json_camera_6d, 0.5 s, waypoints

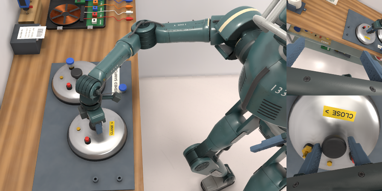R -166 100 1237, 1 61 80, 43 71 -55, 52. L 254 168 738, -74 38 55, -12 -88 46, 110. Base. Camera 1123, 0 -61 -80
{"right": {"position": [-0.166, 0.100, 1.237], "rotation": [0.901, -0.350, 0.257, 0.435, 0.715, -0.548], "gripper": 0.052}, "left": {"position": [0.254, 0.168, 0.738], "rotation": [-0.661, -0.275, -0.698, -0.117, -0.881, 0.458], "gripper": 0.110}, "base": [0.000, 0.000, 0.000]}

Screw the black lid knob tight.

{"right": {"position": [-0.166, 0.099, 1.237], "rotation": [0.944, -0.266, 0.194, 0.329, 0.750, -0.573], "gripper": 0.033}, "left": {"position": [0.254, 0.168, 0.738], "rotation": [-0.661, -0.275, -0.698, -0.117, -0.881, 0.458], "gripper": 0.110}, "base": [0.000, 0.000, 0.000]}
